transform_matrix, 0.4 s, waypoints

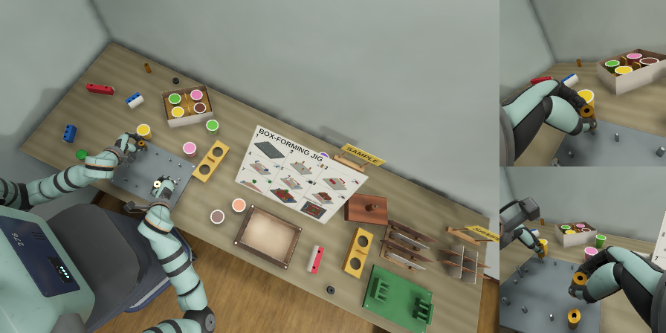R 339 67 124, -16 59 -79, 97 26 0, 14, tips 13 24 104, 18 50 105, 4 52 105. L 379 245 81, 51 -15 -84, -36 -93 -6, 15, tips 13 -25 105, 17 -53 105, 4 -52 105. Base. Camera 376 -224 964, 28 16 -95, 75 -65 11
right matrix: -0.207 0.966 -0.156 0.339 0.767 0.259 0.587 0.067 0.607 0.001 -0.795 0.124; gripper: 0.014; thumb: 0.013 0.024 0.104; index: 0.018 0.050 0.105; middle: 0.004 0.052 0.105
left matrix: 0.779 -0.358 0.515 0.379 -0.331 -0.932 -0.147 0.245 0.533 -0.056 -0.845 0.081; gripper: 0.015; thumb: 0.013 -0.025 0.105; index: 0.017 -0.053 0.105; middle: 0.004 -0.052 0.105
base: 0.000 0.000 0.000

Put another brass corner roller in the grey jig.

right matrix: -0.207 0.966 -0.155 0.338 0.768 0.259 0.586 0.067 0.607 0.002 -0.795 0.125; gripper: 0.000; thumb: 0.014 0.039 0.099; index: 0.017 0.041 0.101; middle: 0.003 0.046 0.103
left matrix: 0.779 -0.358 0.515 0.378 -0.332 -0.932 -0.146 0.245 0.532 -0.057 -0.845 0.071; gripper: 0.000; thumb: 0.014 -0.042 0.099; index: 0.016 -0.042 0.102; middle: 0.004 -0.044 0.102
